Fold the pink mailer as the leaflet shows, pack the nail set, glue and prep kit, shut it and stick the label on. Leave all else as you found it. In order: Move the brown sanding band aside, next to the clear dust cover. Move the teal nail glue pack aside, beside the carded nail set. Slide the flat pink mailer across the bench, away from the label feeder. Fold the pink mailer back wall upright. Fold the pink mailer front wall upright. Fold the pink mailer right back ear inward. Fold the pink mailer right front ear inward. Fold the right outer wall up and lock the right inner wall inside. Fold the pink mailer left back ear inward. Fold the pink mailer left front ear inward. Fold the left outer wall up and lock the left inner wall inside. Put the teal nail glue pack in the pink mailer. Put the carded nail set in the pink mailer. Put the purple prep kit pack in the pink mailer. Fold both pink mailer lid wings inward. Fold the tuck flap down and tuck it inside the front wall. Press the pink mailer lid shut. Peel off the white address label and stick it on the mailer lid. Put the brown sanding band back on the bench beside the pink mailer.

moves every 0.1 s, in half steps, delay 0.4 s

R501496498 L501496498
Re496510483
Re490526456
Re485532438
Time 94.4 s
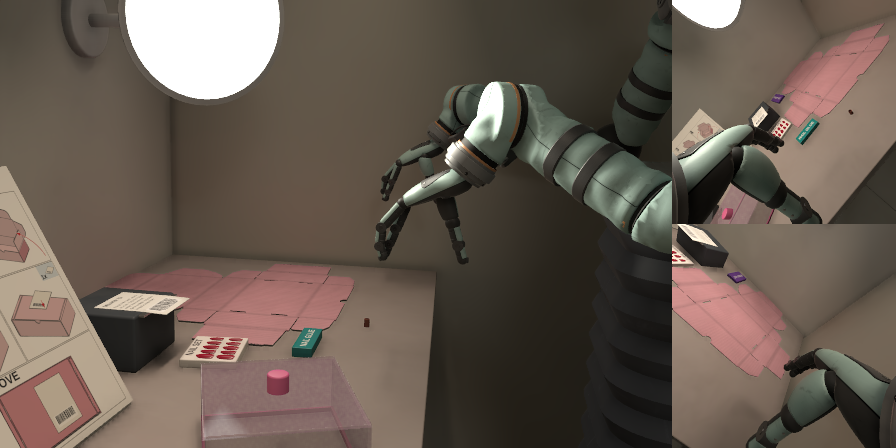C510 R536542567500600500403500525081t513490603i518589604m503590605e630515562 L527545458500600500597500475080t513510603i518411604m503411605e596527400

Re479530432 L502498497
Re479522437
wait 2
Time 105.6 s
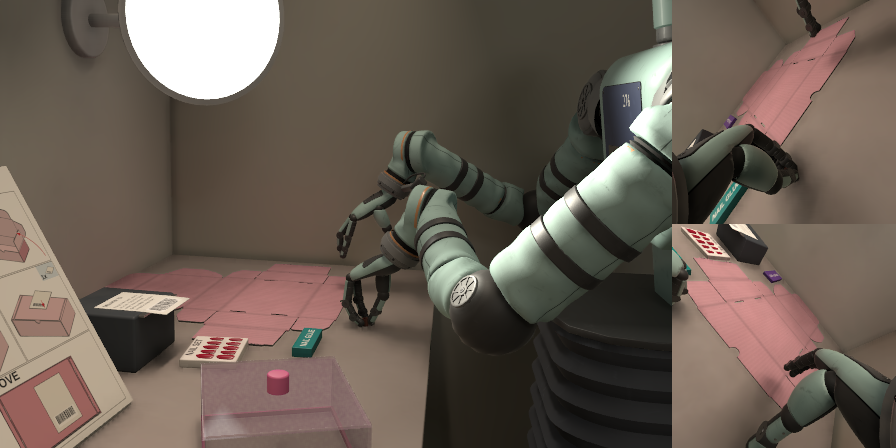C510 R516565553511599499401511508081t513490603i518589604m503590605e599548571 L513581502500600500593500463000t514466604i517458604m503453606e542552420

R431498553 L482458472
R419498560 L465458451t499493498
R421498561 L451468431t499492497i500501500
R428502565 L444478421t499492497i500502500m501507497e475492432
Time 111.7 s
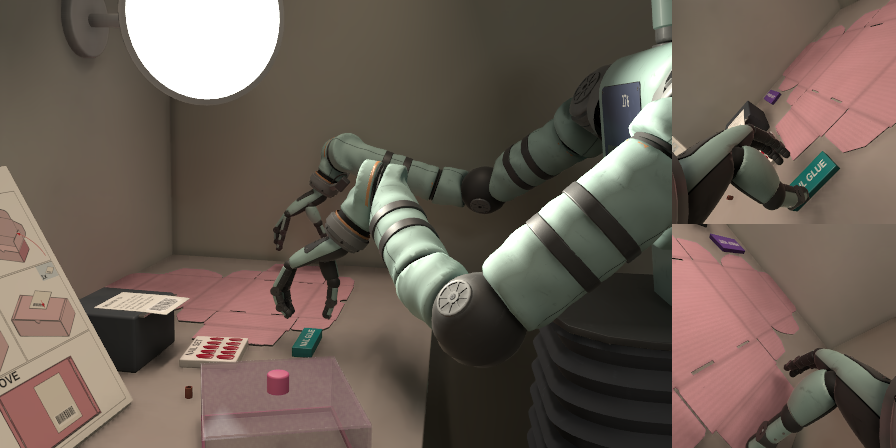C510 R484569584511599499401511508081t513490603i518589604m503590605e572537569 L490571478500600500599500484040t513487605i517434605m503433605e535549405

L503546499500504500500
L502534497
L502516497
hold
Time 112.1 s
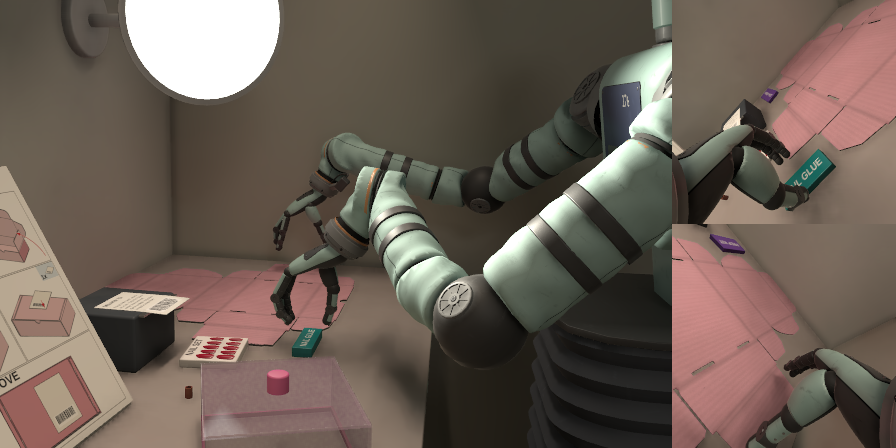C510 R483569584511599499401511508081t513490603i518589604m503590605e572537569 L490576478500600500599500483040t513487605i517434605m503433605e535550404

L501498498
Lt500496500i500502500m501503500
Lt500494500i500505500m501505500
Lt500494500m500505500
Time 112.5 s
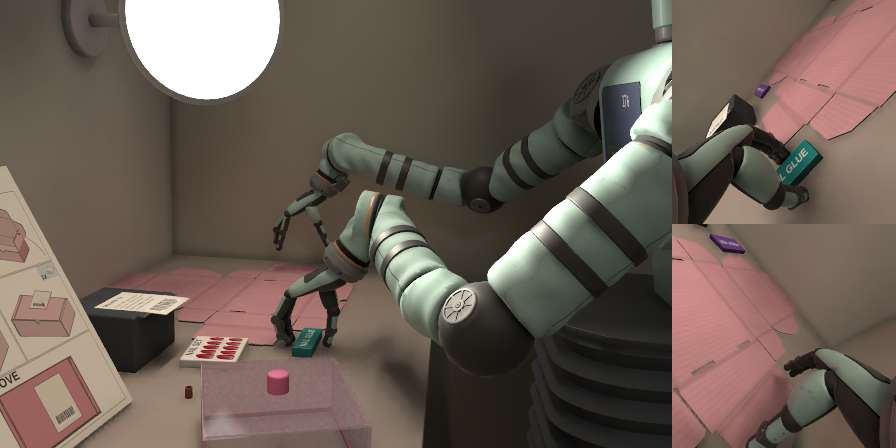C510 R483569584511599499401511508081t513490603i518589604m503590605e572537569 L490581478500600500598500482040t513487605i517434605m503433605e536551403

Lt500495500i500504500m500505500
Lt500495500i500504500m500505500
Li500504500m500505500
Li500504500m500505500
Lt500497499i500501500m500501500
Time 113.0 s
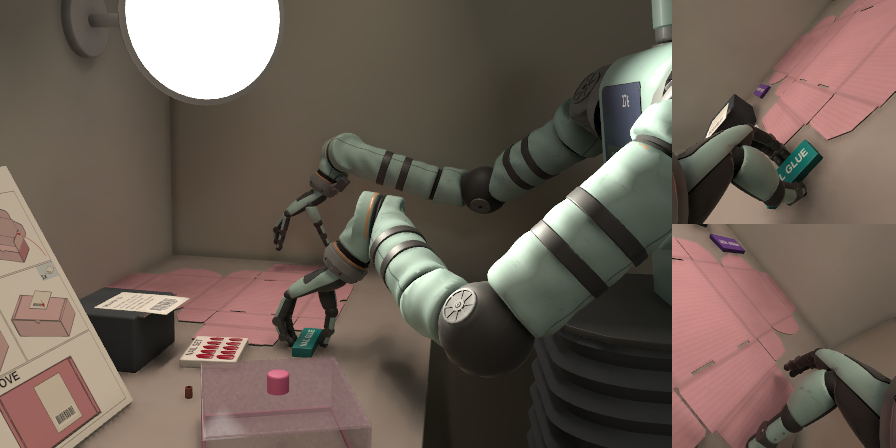C510 R483569584511599499401511508081t513490603i518589604m503590605e572537569 L490581478500600500598500482029t513481605i517439605m503439605e536551403

Lt500492498i500503499m500501499
Lt500487496i500506498m500502498
Lm500504498
Lt501488497i500507498
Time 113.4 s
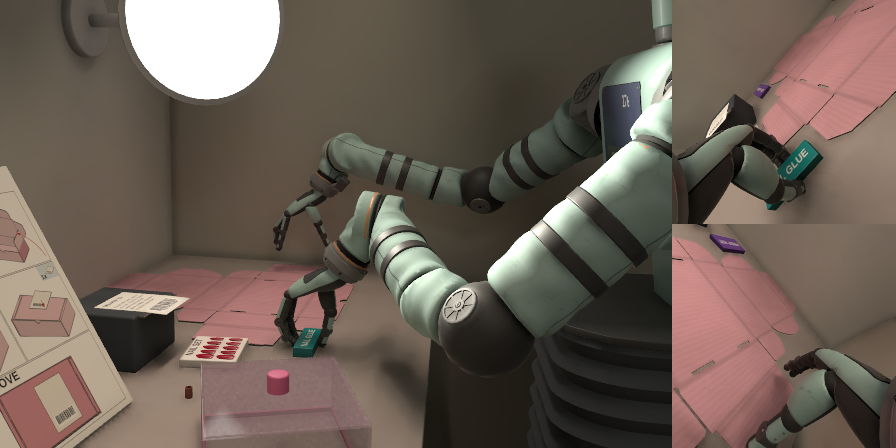C510 R483569584511599499401511508081t513490603i518589604m503590605e572537569 L490581478500600500598500482025t513480605i517442605m504443606e536551403

Lm500505499
hold
hold
hold
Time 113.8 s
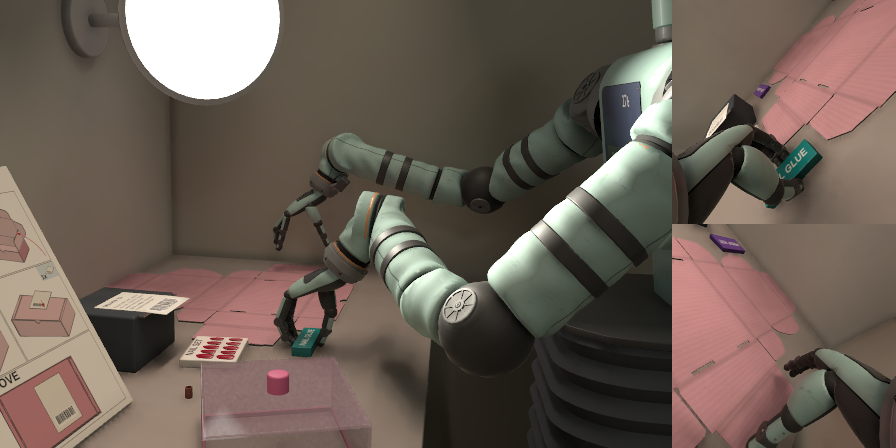C510 R483569584511599499401511508081t513490603i518589604m503590605e572537569 L490581478500600500598500482023t513477604i518442605m503442605e536551403

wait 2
L499478487
L494460472e489490481
L486460448
L479468425
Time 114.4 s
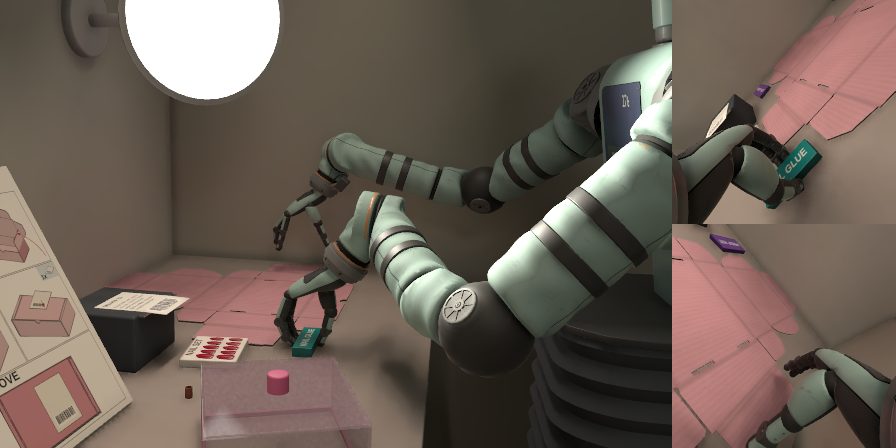C510 R483569584511599499401511508081t513490603i518589604m503590605e572537569 L490581478500600500598500482023t513478604i518442605m503442605e536551403

L475482413
L474494410
L476506416e506486428
L479516425
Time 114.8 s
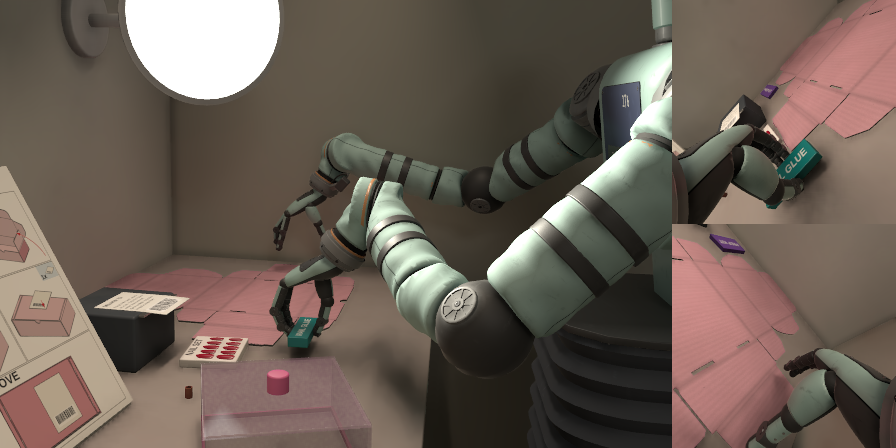C510 R483569584511599499401511508081t513490603i518589604m503590605e572537569 L488575470500600500598500482023t513478604i518442605m503442605e535549394

L485520445
L492522464
L496522481
L498520492
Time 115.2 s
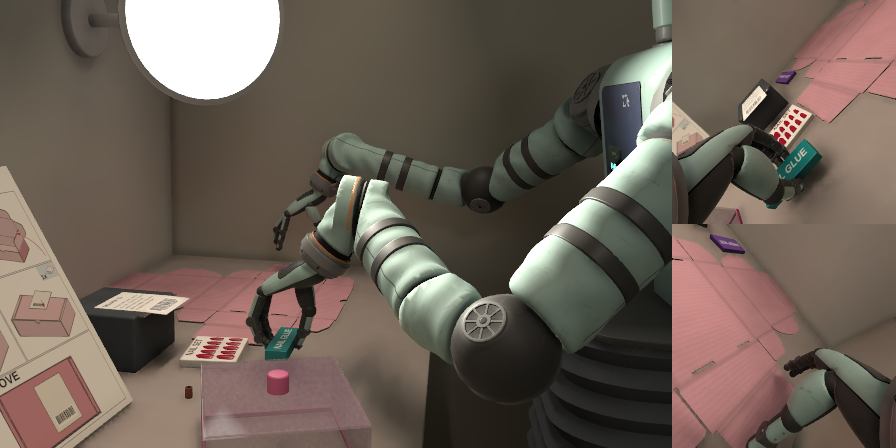C510 R483569584511599499401511508081t513490603i518589604m503590605e572536569 L482575451500600500598500482023t513478604i518442605m503442605e537547379

L502510497
L503500499
hold
hold
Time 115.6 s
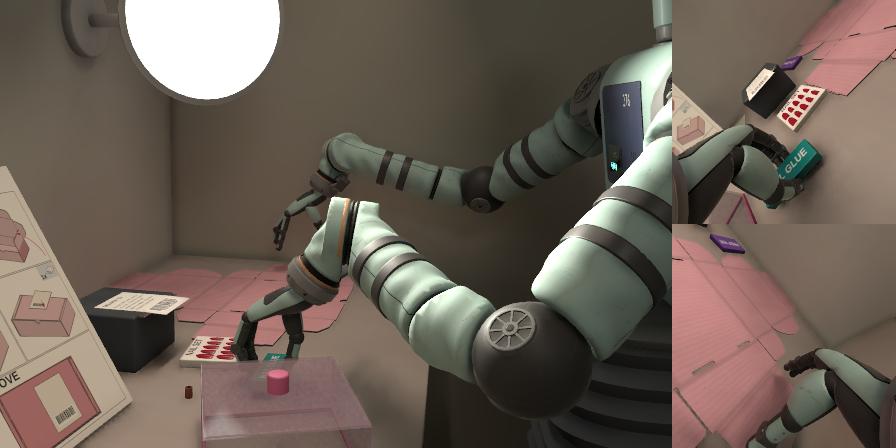C510 R483569584511599499401511508081t513490603i518589604m503590605e572537569 L480580444500600500598500482023t513478604i518442605m503442605e539548375

Lt501492498i500505499m500504499
Lt500497500i500502500m500501500
Lt500501500i500499500m500499500
Lt500501500i500499500
Lt500501500i500498500m500498500
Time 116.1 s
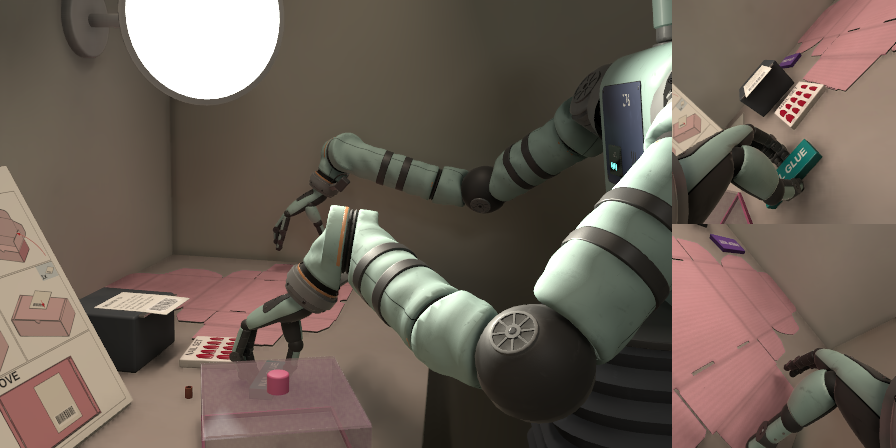C510 R483569584511599499401511508081t513490603i518589604m503590605e572537569 L480581444500600500598500482023t513478604i518442605m503442605e539548375

Lt500502500i500497500m500497500
Lt500504500i500496500m500496500
Lt500505500
Li500499500m500498500
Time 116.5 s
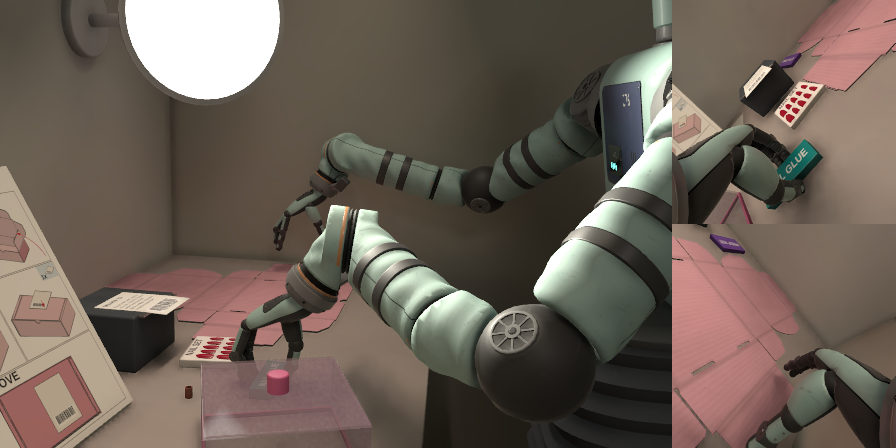C510 R483569584511599499401511508081t513490603i518589604m503590605e572537569 L480581444500600500598500482026t513480604i518440605m503441605e539548375

hold
hold
Li500499500
hold
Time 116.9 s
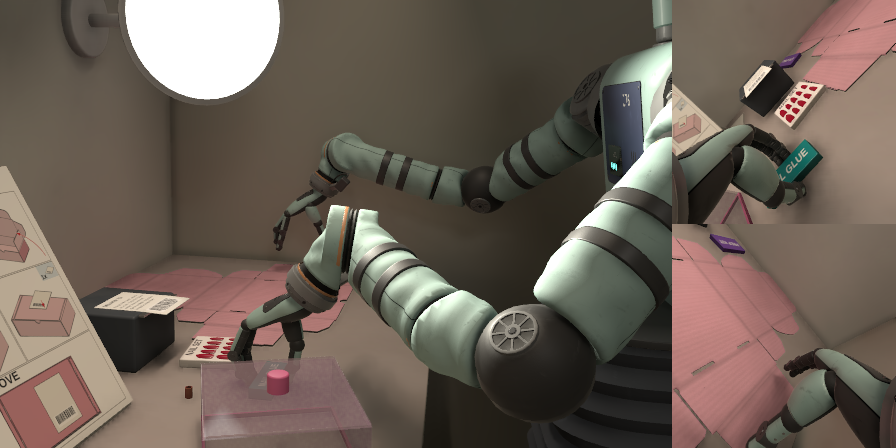C510 R483569584511599499401511508081t513490603i518589604m503590605e572537569 L480581444500600500598500482033t513483604i518437605m503437605e539548375

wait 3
L501478503
L502462511500502500500t500503500i500498500m500497500
L500460533499508497500t500509500i500492500m500491500
L499464557499514494500t500514500i500487500m500487500
L499468573497518493500t500517500i500483500m500484500
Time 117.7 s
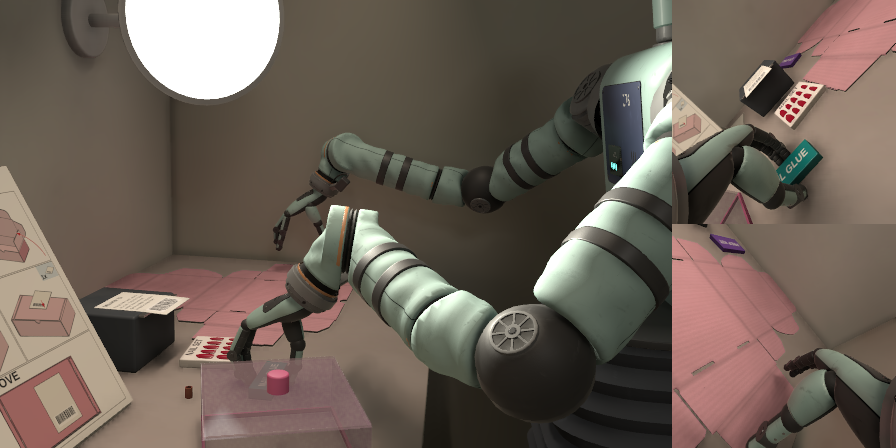C510 R483569584511599499401511508081t513490603i518589604m503590605e572537569 L480581444500600500598500482036t513485604i518436605m503436605e539548375

L498472582497520493500t500518499i500486500m500483500
L497474586498520492500i500491500m500487500
L492476583498520492500i500494499
L478486576499514494500
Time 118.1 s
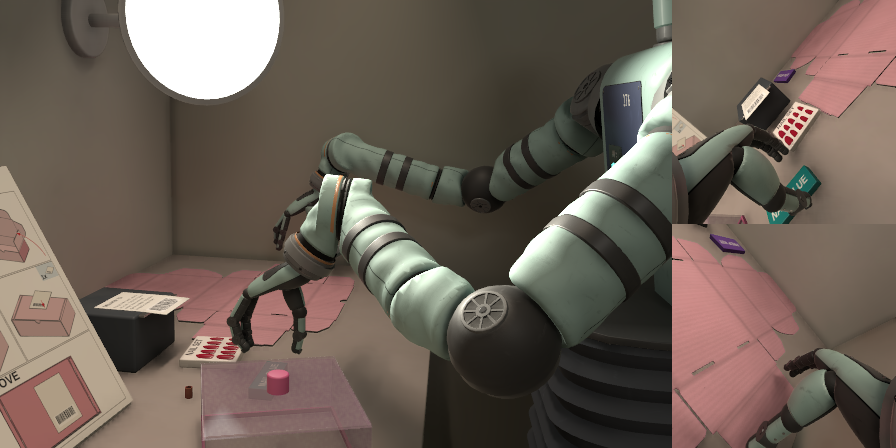C510 R483569584511599499401511508081t513490603i518589604m503590605e572537569 L479572456504600498596496473062t513498605i518423605m503423606e532544384

L461494568501508498500
L447500564
L444504554
L465502530
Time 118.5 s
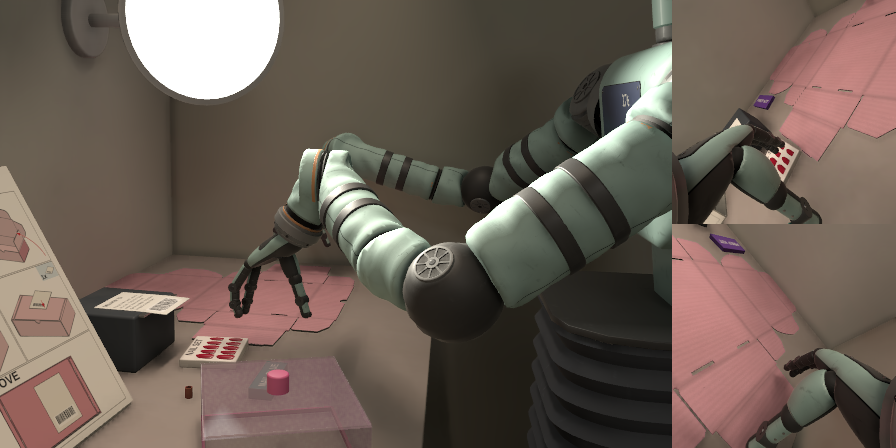C510 R483569584511599499401511508081t513490603i518589604m503590605e572537569 L477568475509599495591489460080t513510603i518412605m503411606e525538401

hold
L499498494
hold
L502498497500500500500
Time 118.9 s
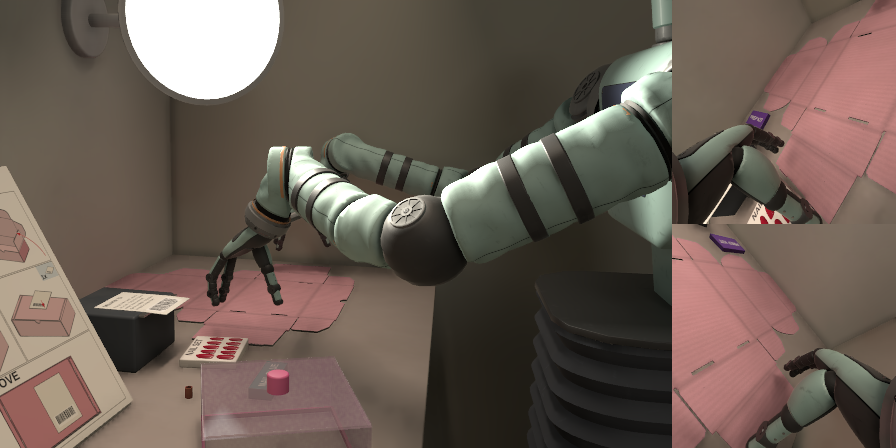C510 R483570584511599499401511508081t513490603i518589604m503590605e572537569 L466569487510599495590489458080t513510603i518411604m503410606e522530415

R497500501 L498500499
R477516502 L477516502
R459532505 L458532506
R459536505502500501500 L461536506
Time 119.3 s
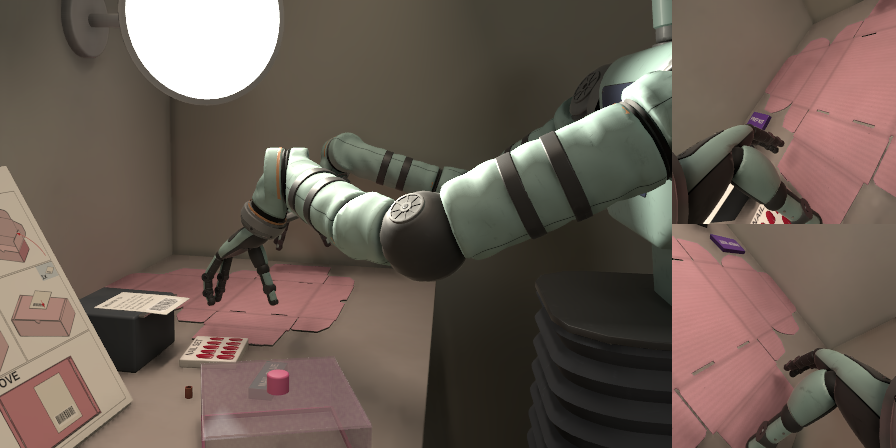C510 R484569584511599499401511508081t513490603i518589604m503590605e572537569 L466569486510599495590489459080t513510603i518411604m503410606e522531415

R472532503 L472532503
R487524501 L487526499
R497518498 L499518497
R502508497 L504510498
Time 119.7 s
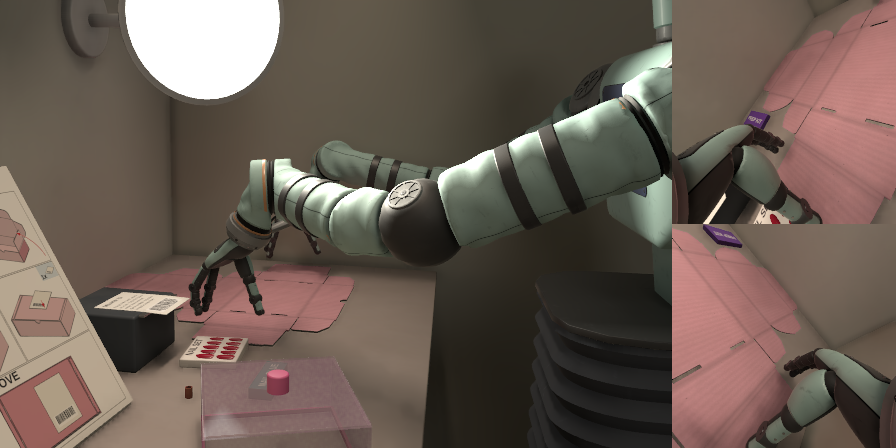C510 R476576586511599499401511508081t513490603i518589604m503590605e565534565 L459576488510599495590489459080t513510603i518411604m503410606e522527421

hold
Lm501500500
L502502497
hold
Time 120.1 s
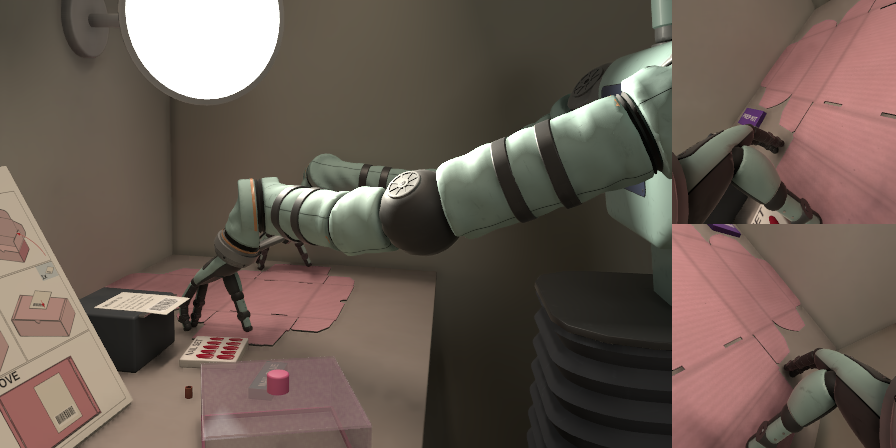C510 R474580586510599499401510508081t513490603i518589604m503590605e562534563 L457580488509599496590490459080t513510603i518411604m503410605e523526425

Lm501500500 B499500500
B491500500
Rm501499501 B476500500
B461500500
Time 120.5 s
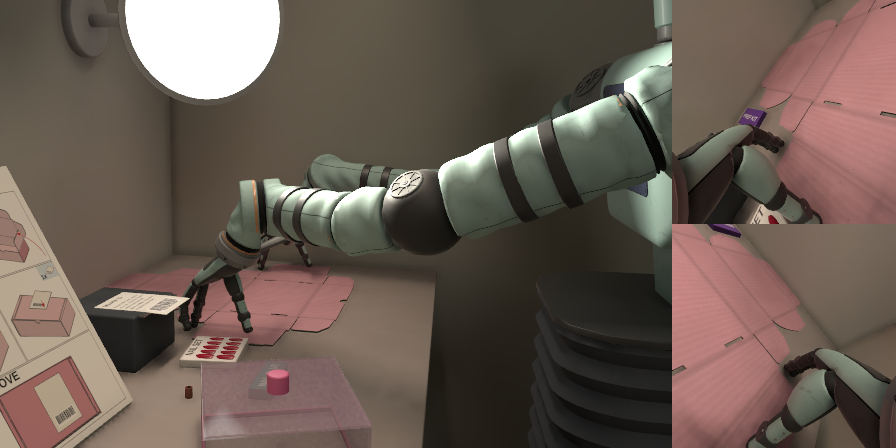C510 R474581586510600499401510508081t513490603i518589604m503590605e562534563 L457580488509600496590490459080t513510603i518411604m503410605e523526425

Rm501492503 Lm502509503 B454500499
Rm501490503 Lm501511503 B456500499
R502500497m500492502 Lm501508502 B465500500
Rm500499500 Lm500502500 B480500500
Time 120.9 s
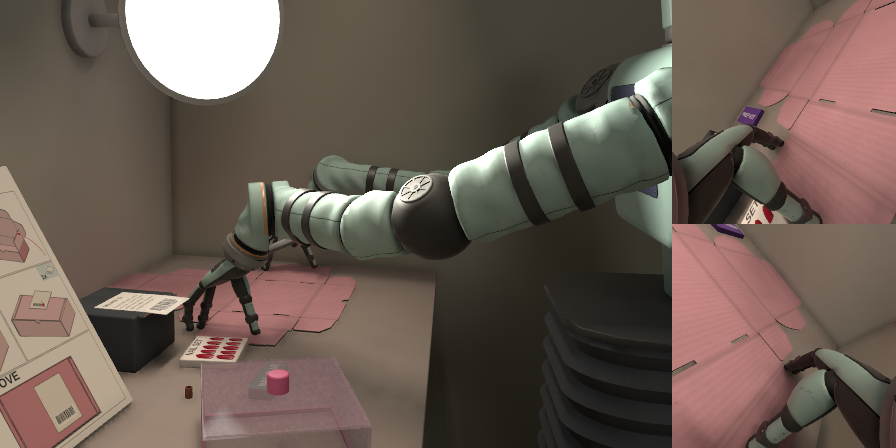C510 R479581585509600499401509508081t513490603i518589604m503597603e567534562 L462581487508600496591491459080t513510603i518411604m503402602e528526423

Lm499499500
Rm500501499 Lm499498500
Rm500503499 Lm499497500
Rm500507499
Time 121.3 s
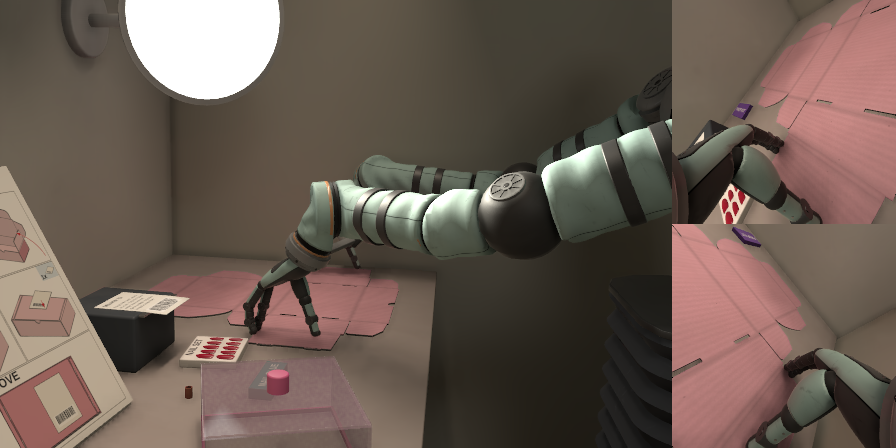C510 R500580582509600499401509508081t513490603i518589604m504588606e587534558 L483580484508600496590490458080t513510603i518411604m504412606e548526421

Rm499508500 Lm499493500
Rm499507500 Lm499493500
Rm499506500 Lm499493500
hold
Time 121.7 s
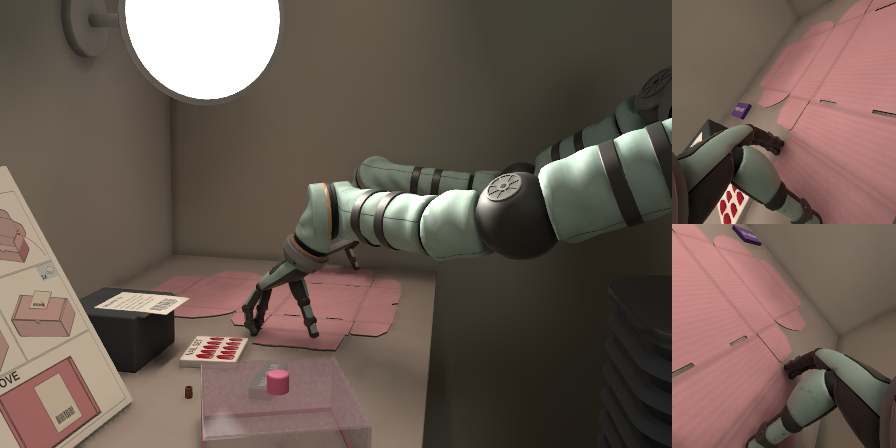C510 R499581582510600499401510508081t513489603i518589604m504586605e587534558 L481580484509600496590490458080t513510603i518411604m504415605e547526421

Lm500494499
hold
R509498496500500500500 L509498496500500500500
R525498490 L525498490501500498500
R540498483499500497500m500501500 L538498481499500497500
R548496476m501497500 L548496474m500502500
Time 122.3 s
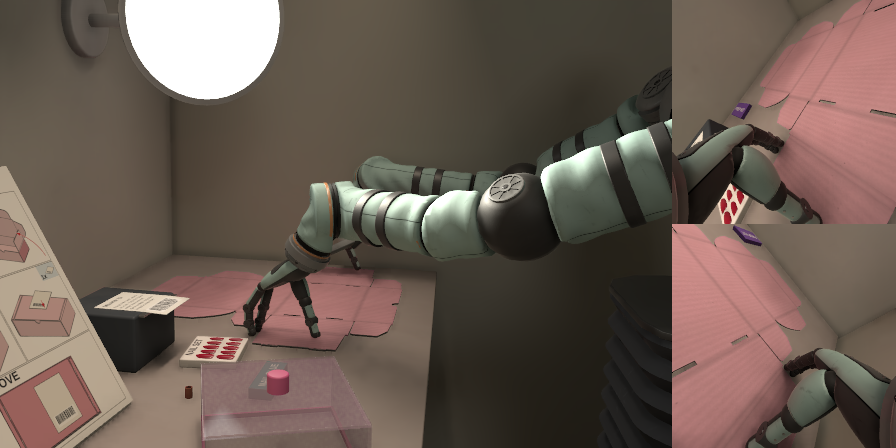C510 R499580582510600499401510508081t513489603i518589604m503591605e587534558 L481580484509600496590490458080t513510603i518411604m503410605e547526421

R553496470m501495501 L554496468m500504501
R557498463m501495501 L557498463m500504501
R557498458 L557498458m500503501
R555498455m500496501 L555498455m500503500
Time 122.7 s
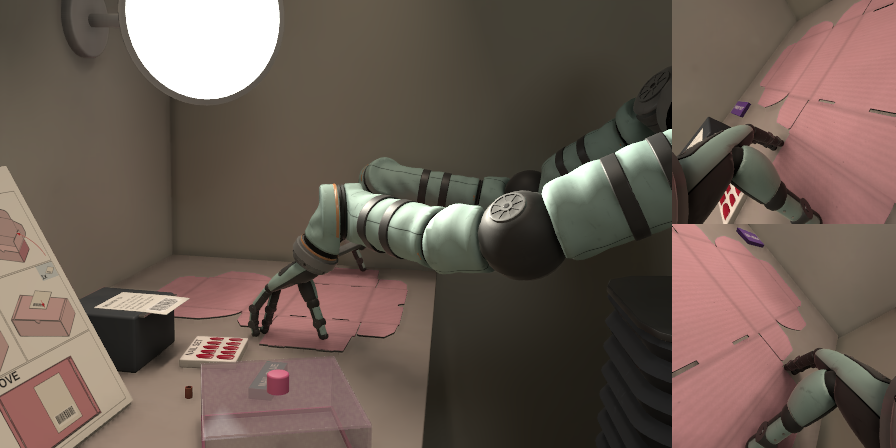C510 R504581580510600500401510508081t513489603i518590604m503595604e596540561 L486580482509600496590490458080t513510603i518411604m503405604e549533412

R553498451 L555498452
R551498450 L552498448
R548498450 L548498450e518518445
R545498453 L545498453
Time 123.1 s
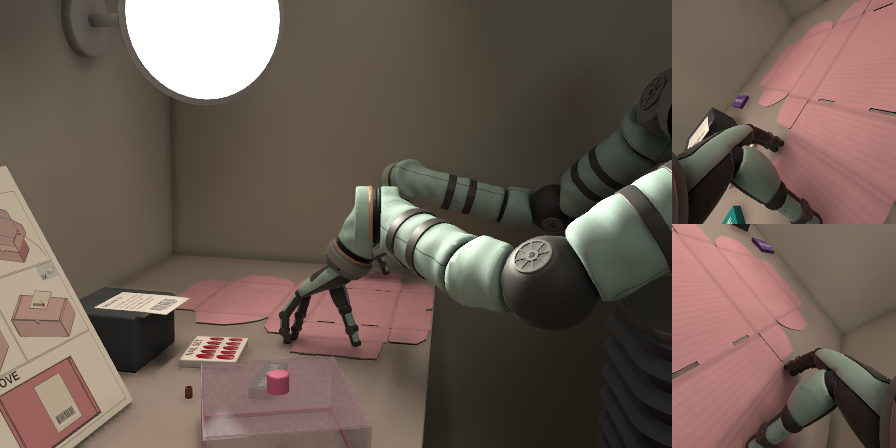C510 R516580572510600500401510509081t513489603i518590604m504591605e609546563 L499580474509600496590490458080t513511603i518411604m503409605e553542399

R538500455 L537498457
R531500463 L531498463
R525498468m501498500 L527500470
R522498473 L522500473
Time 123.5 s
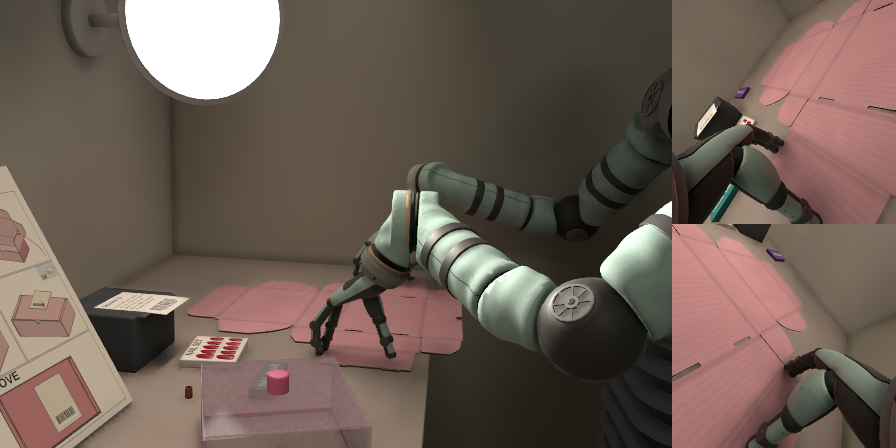C510 R525580562510600500401510509081t513490603i518590604m503589605e616549563 L508580464509600496590490458080t513510603i518411604m503411605e557546389

R517500480 L516498479
Lm500500501
hold
R501498498m500499501
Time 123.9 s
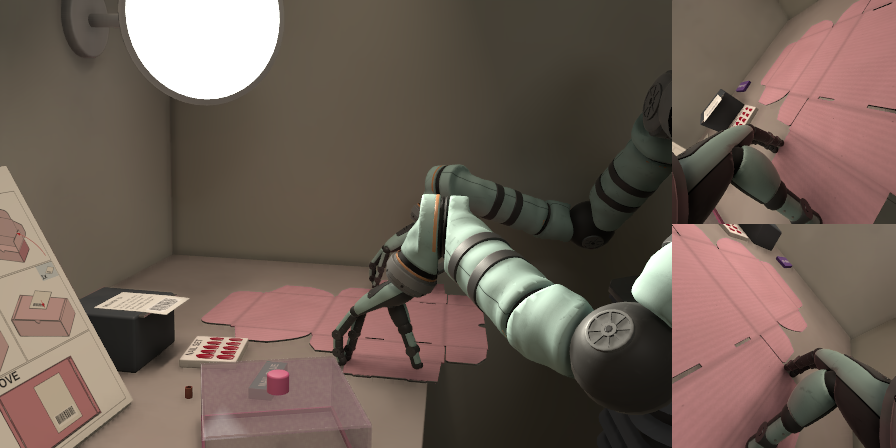C510 R533580554510600499401510509081t513490603i518589604m503589605e623552562 L516580456509600496590490458080t513510603i518411604m503410605e561549379

Li500501500
R501492498 L501494498
R501478498e498464515 L501478498e510486506
R500458500m501500500e500432526 L501458498e520472513
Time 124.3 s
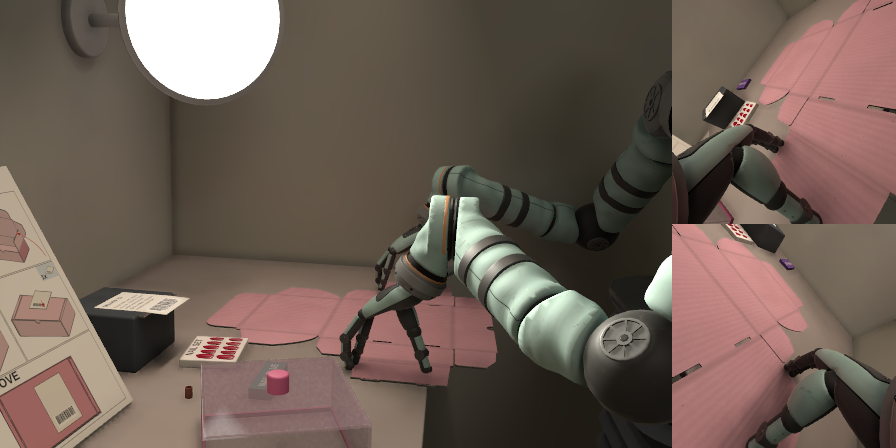C510 R534580552510600499401510509081t513490603i518589604m504589605e624552561 L517580454509599496590490458080t513510603i518411604m503410605e562550378

R503446499m500501499e500420526 L504446498502500501500i500499500e522462514
R504446498e499424523 L506446499e517462514
R501454498e499432516 L503456499e515462514
R499500497 L498494499e494498498
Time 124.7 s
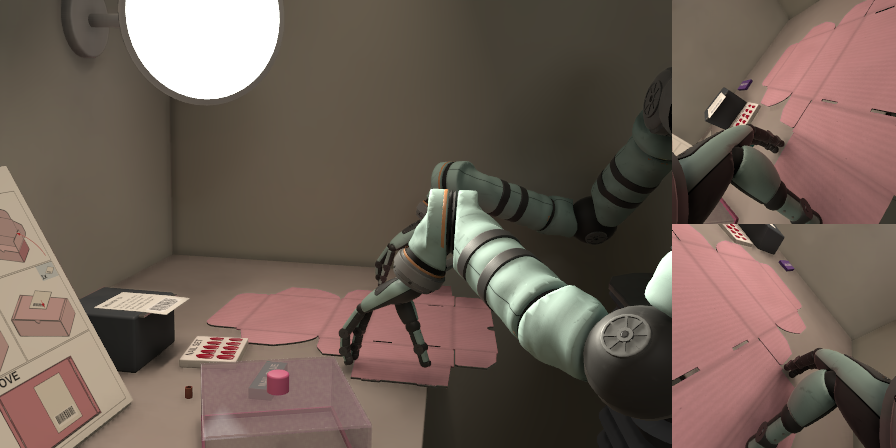C510 R534576552510599499401510508081t513489603i518589604m504588606e624545565 L516575454509599496590490458080t513510603i518412604m503410606e564546380

R497492498
hold
L504496498
hold
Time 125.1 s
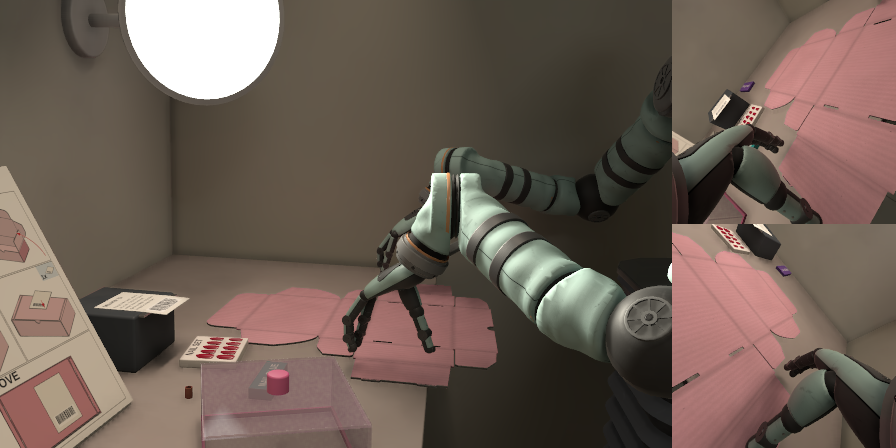C510 R534572551511599499401511508081t513489603i518589604m504589605e624539566 L517572454510599496590490458080t513510603i518411604m503410606e566544381

Re498508492
Re495532466
Re491554440
Re487558428
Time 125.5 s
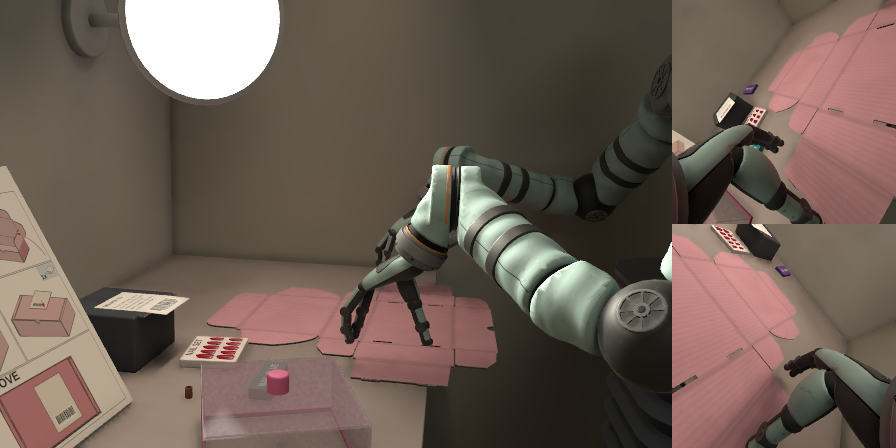C510 R534572551510599499401510508081t513489603i518589604m504589605e624539566 L517571454509600496590490458080t513510603i518411604m503410606e566544381

Re483552423
R501496498e476544418
Re473536416
Re477522436
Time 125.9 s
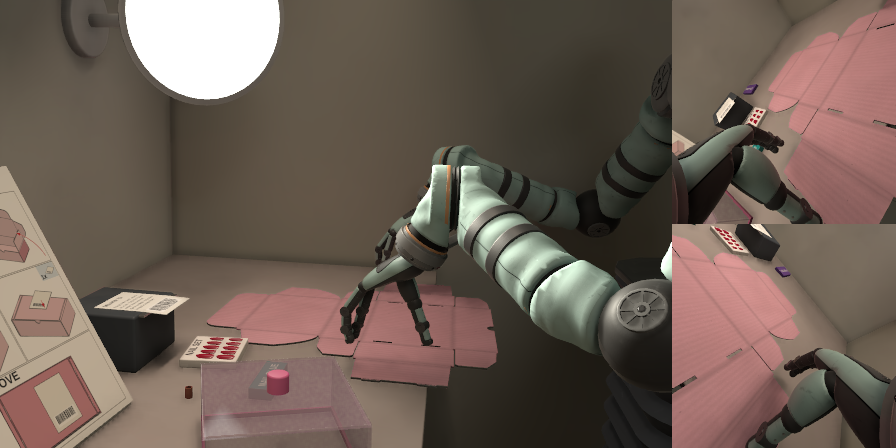C510 R534572551510599499401510508081t513489603i518589604m504589605e622549555 L517571454509600496590490458080t513510603i518411604m503410606e566544381

hold
hold
hold
R514496490487496501500 L492494502506498494500
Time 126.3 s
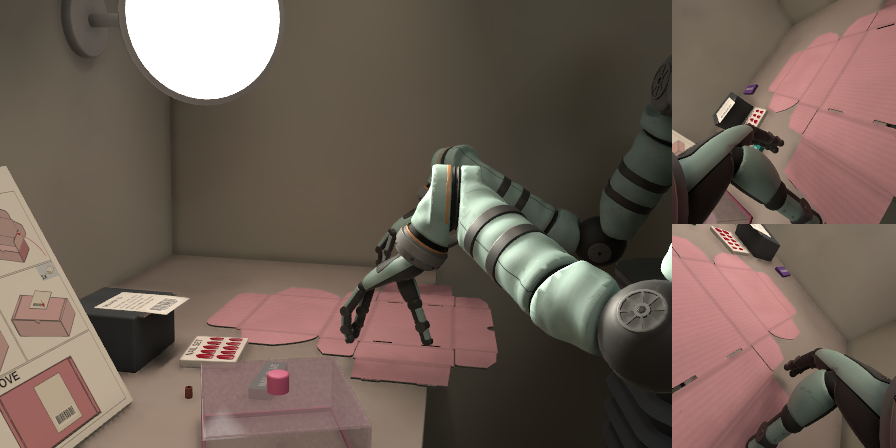C510 R534572551510599498401510508081t513489603i518589604m504589605e619555542 L517571454509600496590490458080t513510603i518411604m503410606e566544381

R526494481473492504500 L481492504512494489500
R533494478468492506500 L481490504514492485500
R536496478466492505500 L485488502515490484500
R536494478465492503500e523508493 L487488501518490483500
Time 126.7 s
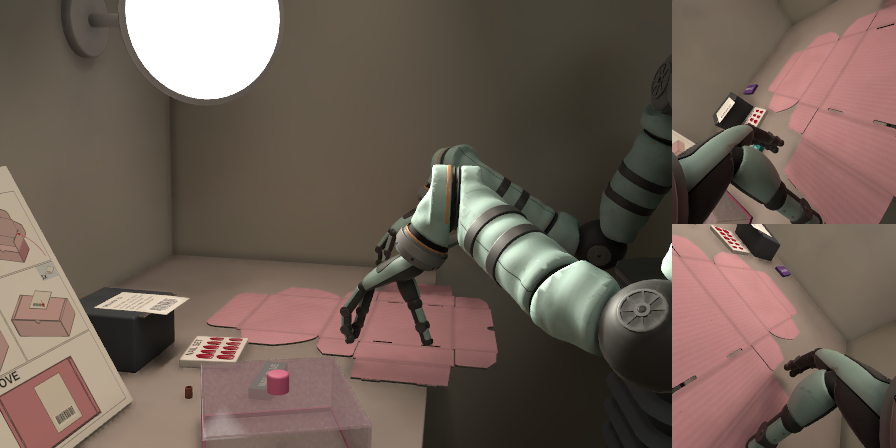C510 R534572551510599498401510508081t513489603i518589604m504589605e617556538 L517571454510599497590490458080t513510603i518411604m503410606e566544381

R537494476465492503500 L487490501518490483500
R538496477466492505500 L487490501517490485500
R538496477466490505500 L489490502517490485500
R537496476466490505500 L489490502516492482500
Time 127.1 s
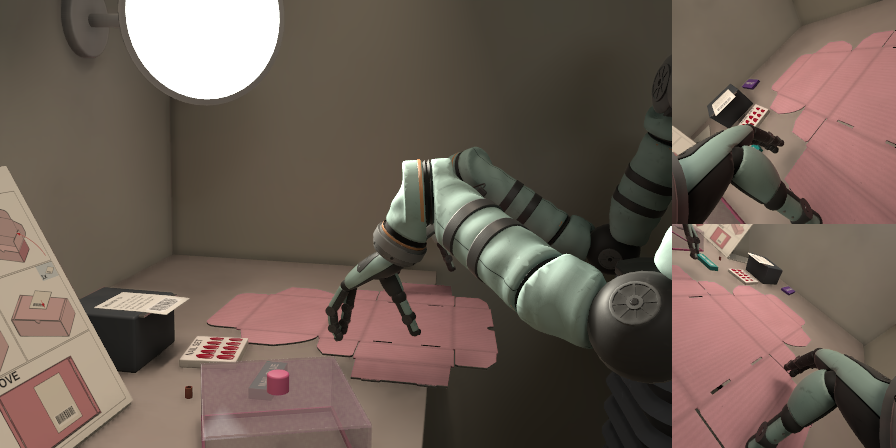C510 R541571545507596474400507499081t513489603i518589604m504589605e623558538 L513569455522597509591483463080t513510603i518411604m503410606e564542382

R537496476466492505500e526504493 L489490502516492482500
R537498476465492503500e525504490 L489490502518490483500
R538500474465490503500e527504491 L490490501517490485500
R541502474466492502500e530504491 L490490501517490485500
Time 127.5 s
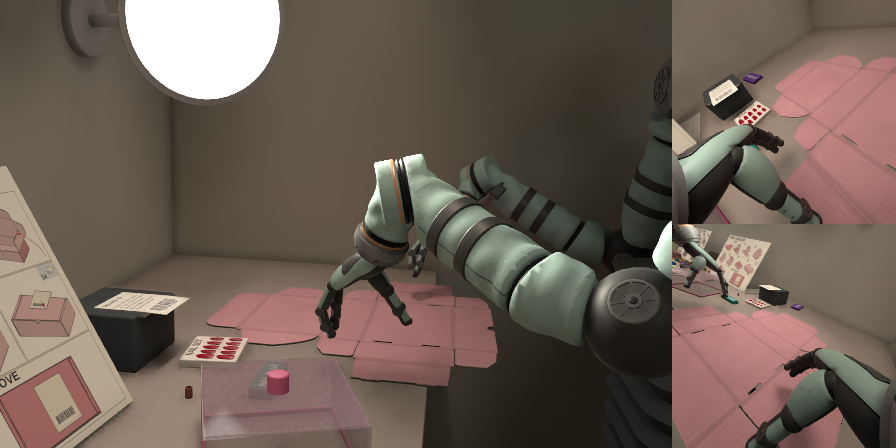C510 R551570539507585447401502490081t513489603i518589604m504589605e632560537 L510567456535590525591474467080t513510603i518411604m503410606e562541383

R541506474466492502500e531504489 L491492504518490483500
R543510473466492502500e531504484 L489492502516490482500
R544514471465494499500e531504482 L489492502515490484500
R544516471465494499500e529502481 L490490501517490485500
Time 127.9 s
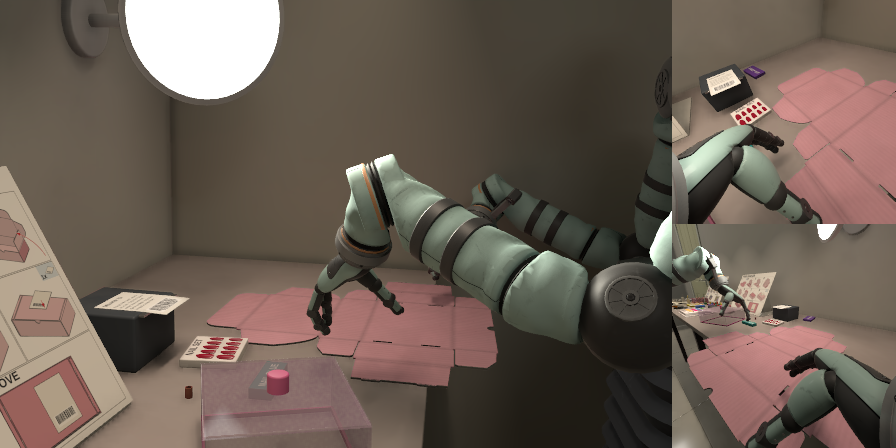C510 R559570533509568427401496484081t513489603i518589604m504589605e639561534 L507565458543581540589467470080t513510603i518411604m503410606e562541384

R544518471465494499500e530500483 L492490502518490483500
R545518470465494499500e537496495 L491492504518492483500
R545518470465494499500e536496499 L491492504518492483500
R543520470466494497500 L491490504515490484500
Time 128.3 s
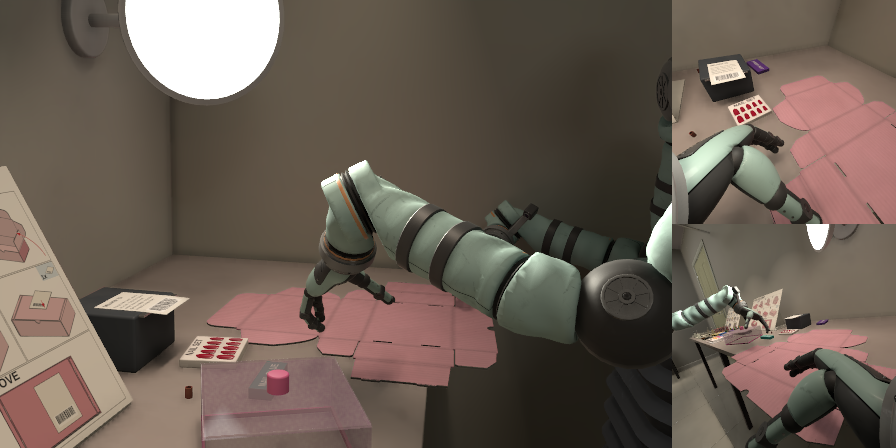C510 R569573526512546412402490481081t513489603i518589604m504589605e646562530 L505564459550569553587458472080t513510603i518411604m503410606e561540385

R541522469468494498500 L489492502515490484500
R533530464471494501500e513498491 L490492501518490483500
R521540459477496499500e503500495 L492492502518490483500
R506550457487498499500e492502495 L491492504516490482500
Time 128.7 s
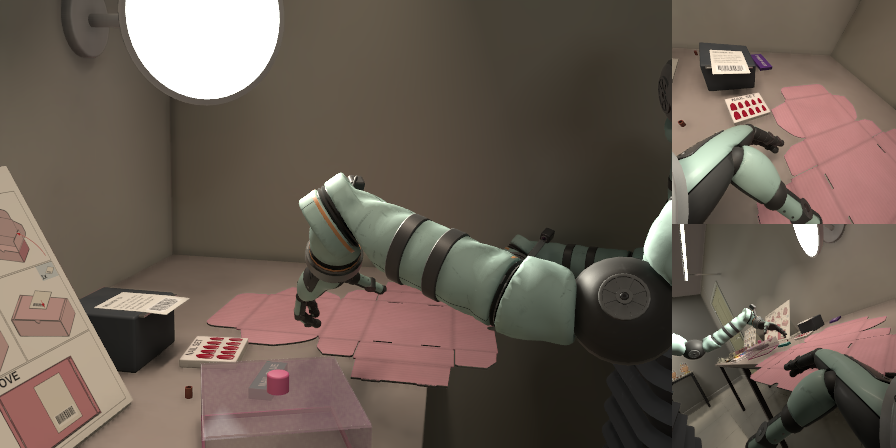C510 R577576520516524404403486480081t513489603i518589604m504589605e652561529 L503562460554555563583451472080t513510603i518411604m503410606e561540387

R487552454e474508488 L491492504515490484500
R465538461 L491492504517490485500
R449520468 L492492505518490483500
R438504475 L492492505516490482500
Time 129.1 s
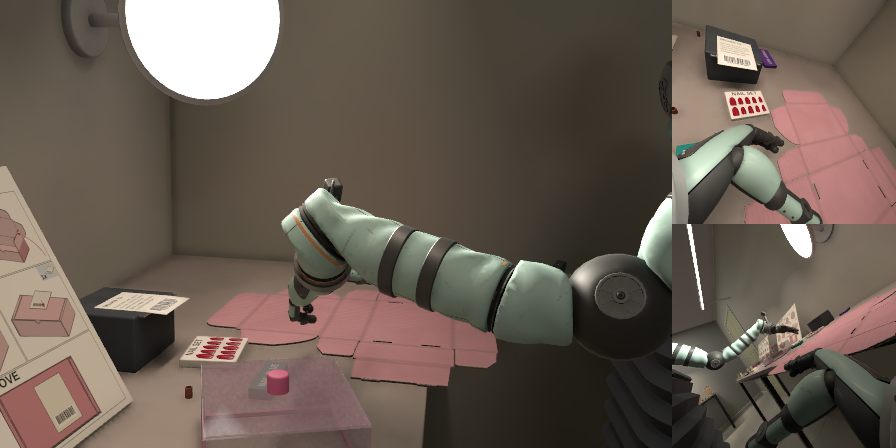C510 R583584512519504402403483481081t513489603i518589604m504589605e655561526 L500560461556539574578444471080t513510603i518411604m503410606e560540388

R437496479 L493492503515492484500
R461494487 L496494500510494492500
L500496500504498498500
hold
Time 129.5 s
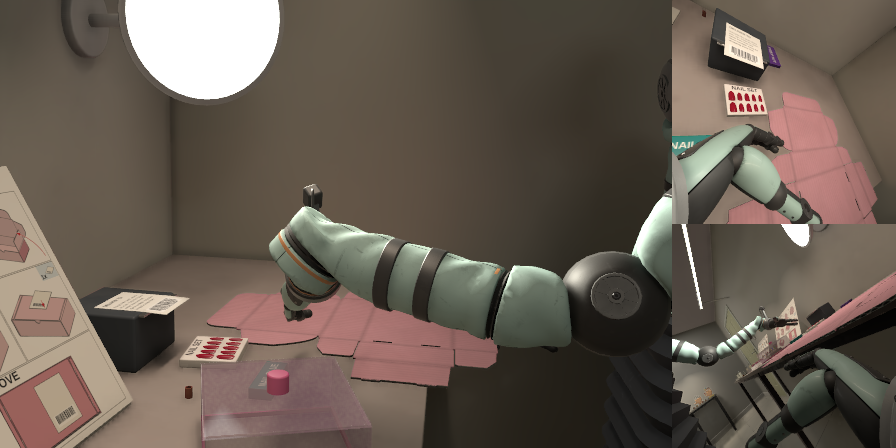C510 R572591503520503402404483480081t513489603i518589604m504589605e644563524 L497559463553519582571437469080t513510603i518411604m503410606e560540391

hold
R500468500
R497440501
R497432501e529494526
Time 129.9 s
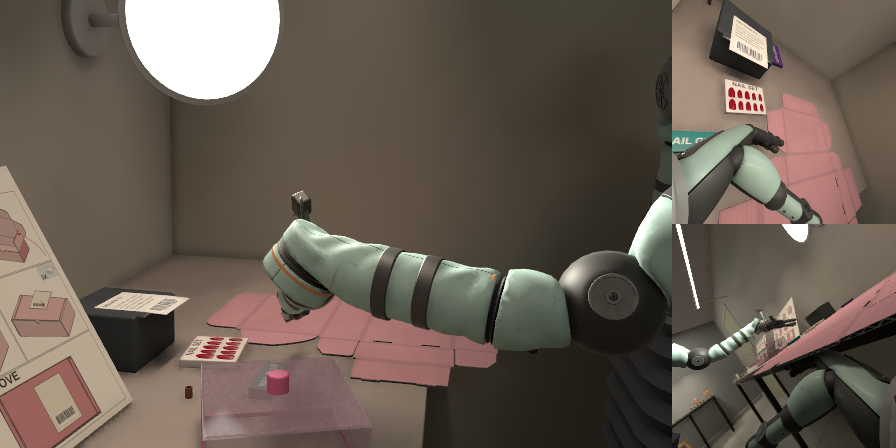C510 R567591501520503402404483480081t513489603i518589604m504589605e640563523 L496558463552513584569436467080t513510603i518411604m503410606e560540392

R497432501e524492532
R494432501
R492432502
R490432501
